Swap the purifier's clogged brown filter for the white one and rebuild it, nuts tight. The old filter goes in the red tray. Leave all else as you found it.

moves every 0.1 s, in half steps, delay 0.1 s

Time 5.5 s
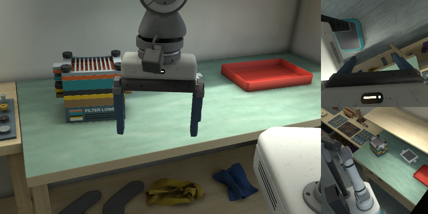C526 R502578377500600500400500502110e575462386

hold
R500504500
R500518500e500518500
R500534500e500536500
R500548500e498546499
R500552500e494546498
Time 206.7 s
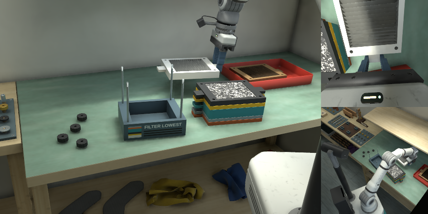C526 R558607537489599499481499598031e588502461

R545448406
R546448405
R546448405
R543448406
R541448405
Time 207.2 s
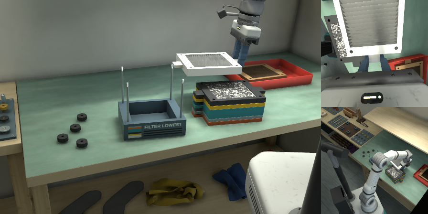C526 R569594512489599499481499598031e598486438

R531446405
R515446403
R480450410
R444458423498498499500
R413470444
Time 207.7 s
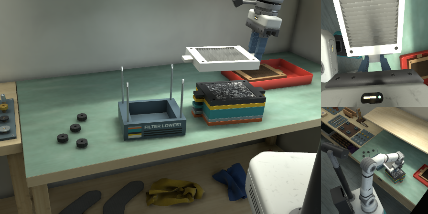C526 R569581489490599499481499598031e603478414

R394480462
R385486474
R384490478
R384496478
R387502474
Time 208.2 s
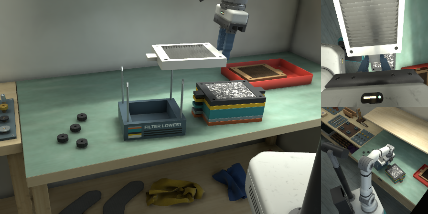C526 R541578481490600498480500598031e597479415

R397510475
R415516478
R443524487
R469528494
R488518499
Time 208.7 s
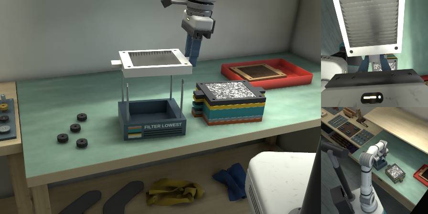C526 R523583476490599498480500598031e587482420

hold
hold
hold
hold
R500504500
R499508502499498502500
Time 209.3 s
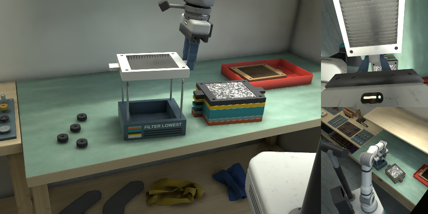C526 R523584476490599498480500598031e587482420

R499512502
R500510500
R501508498
R501506498
R500506500
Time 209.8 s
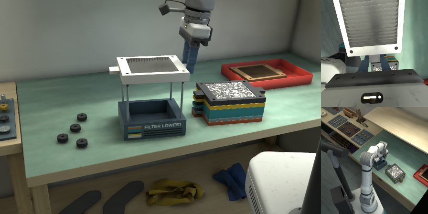C526 R523587476489599498479500598031e586482421

hold
hold
hold
R500520500
R500542500
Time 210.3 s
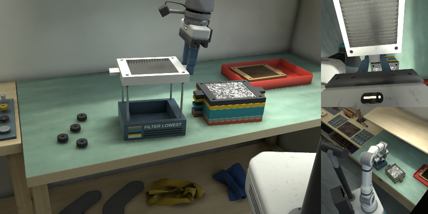C526 R523589477489599498479500598031e585482422

R500558500
R500560500
R501562498
R500562500
R500558500
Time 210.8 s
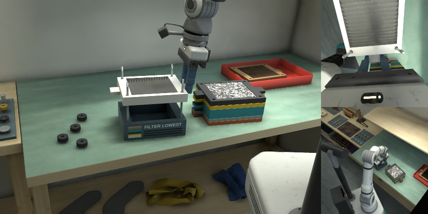C526 R523605477489599497479500598031e579486428

R500552500
R501540498
R501528498502500501517
R500514500
hold
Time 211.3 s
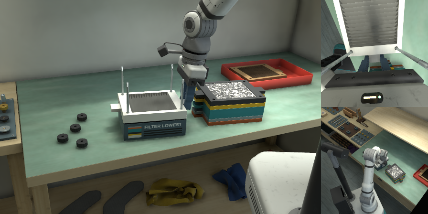C526 R523614476489599498479499598040e575489432

hold
hold
hold
R500472500
R506446502
R534436511
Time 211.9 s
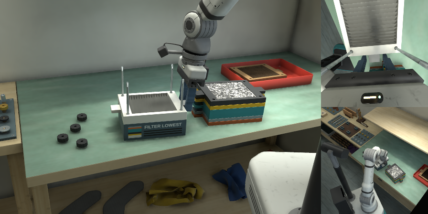C526 R523611477489599498479499598048e578487429

R566448524
R588466534
R598484538
R602494537499500498500
R603496540
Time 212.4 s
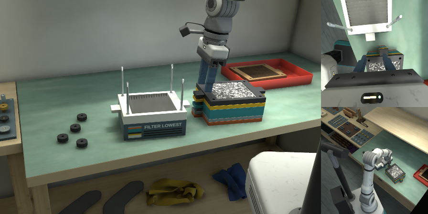C526 R542601484489599498479499598048e590483427

R603496540
R601494539
R601494539501502498500
R601498539
R594506537
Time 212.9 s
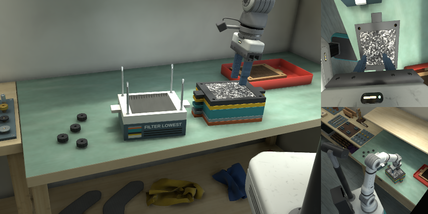C526 R568600494489599498480500598048e599482428

R579516531
R551526520
R527528509
R508520502
R502508501
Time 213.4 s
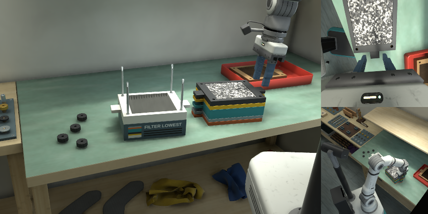C526 R582605499490599498480500598048e602483434

hold
hold
R500520500
R500540500
R500548500
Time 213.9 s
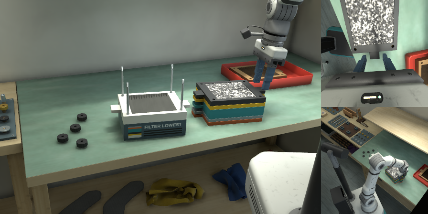C526 R582609499490599498480500598048e601485437

R500540500
R502522501
R500508500
R500500500
R501500498500500500460
R500500500500500500460
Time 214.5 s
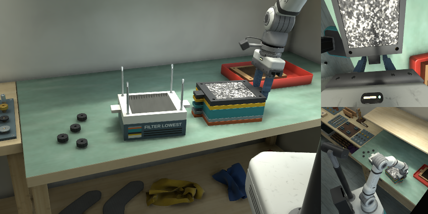C526 R582615499490599498480500598048e601486440

R500498500500500500460
R500498500500500500460
R500500500500500500466
hold
hold
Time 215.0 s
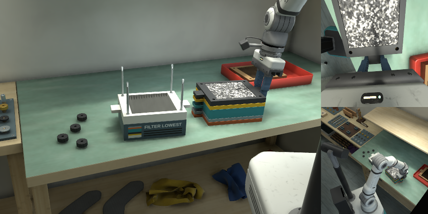C526 R582615499490599498480500598032e601486440

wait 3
R499472498
R493440496499500502500
R484408490
R477394484
R466392481
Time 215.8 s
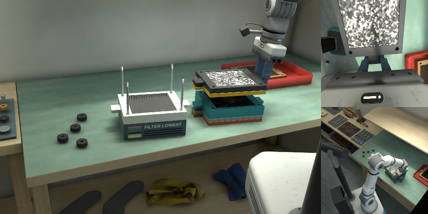C526 R580599498490599498480500598032e602482428

R455398476
R435418473
R416438467
R400464463
R394480464
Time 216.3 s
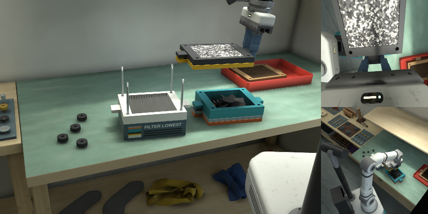C526 R562580490490600498480500598032e601479416

R392492463
R392496463
R392502463
R394506464
R403512468
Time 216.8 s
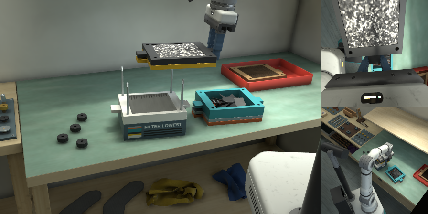C526 R535579481491600498480500598032e593480417

R418516472
R449522482
R473526491
R492520498
hold
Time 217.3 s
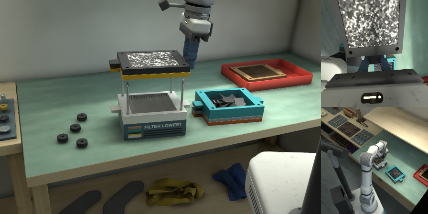C526 R523585476490599498480500598032e587482420

hold
R500498500
hold
R498502499
R500508500
R500510500
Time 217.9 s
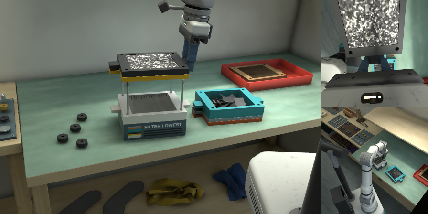C526 R523586476490599498480500598032e586482421

R500510500
R500508500
R500504500499500502500
R500500500
hold
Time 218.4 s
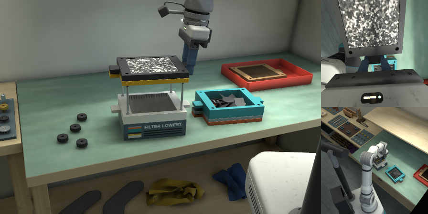C526 R523588477490599498480500598032e586482421

hold
R501520498
R501542498
R500558500
R498560499
R501558498
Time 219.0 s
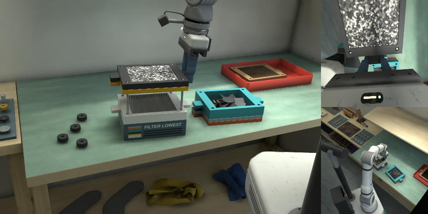C526 R523597476490599498480500598032e582485425

R500554500
R500542500
R500528500500500500516
R501512498
hold
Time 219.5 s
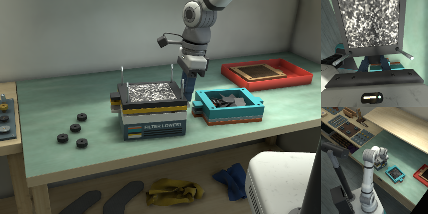C526 R523608476490600498480500598032e577487429

R500498500
hold
hold
hold
hold
R500472500
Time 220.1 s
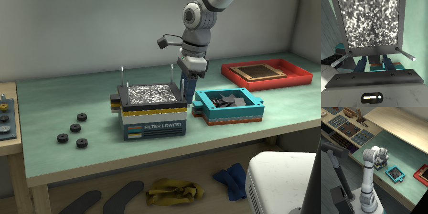C526 R523608476490599498480500598048e577487429

R506444502
R532436513
R562450525
R586480535
R598504538
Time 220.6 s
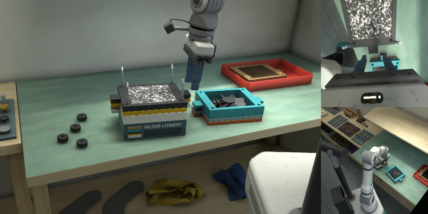C526 R531597480489599498480500598048e587483425

R603520540
R603520540
R604520538
R604520538
R603522540
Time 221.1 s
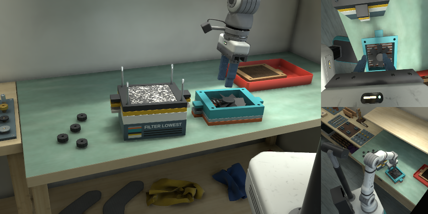C526 R557601490489599497480500598048e595482428

R604524538
R594530535
R579534531
R550538521
R526534511
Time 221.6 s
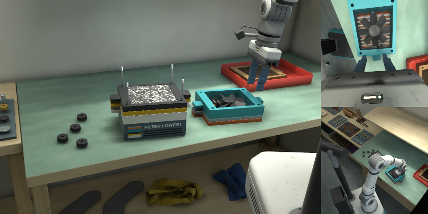C526 R581609499489599497480501598048e601485437

R508522502
R502508501
hold
hold
R500520500502502501500
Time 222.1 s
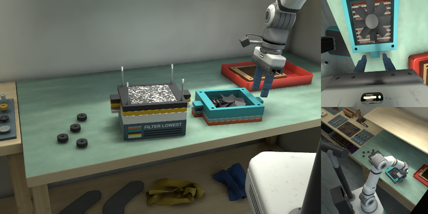C526 R582612499490599498480500598048e601486439

R499538502
R499544502500500500500
R500534500
R501520498
hold
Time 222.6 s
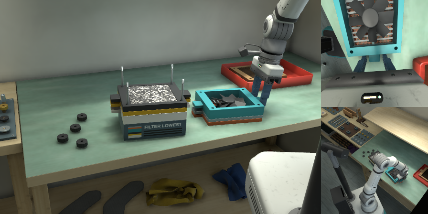C526 R582621499490599498480500598048e600489445

hold
R500498500500500500460
R500498500500500500460
R500498500500500500460
R500500500500500500464
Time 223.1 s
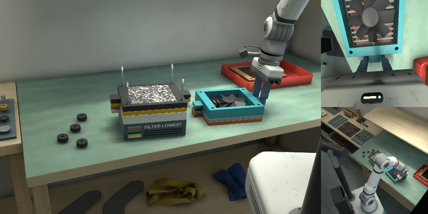C526 R582621499490599498480500598032e600489445

hold
hold
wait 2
R498472499
R497442497499500502500
R490412491
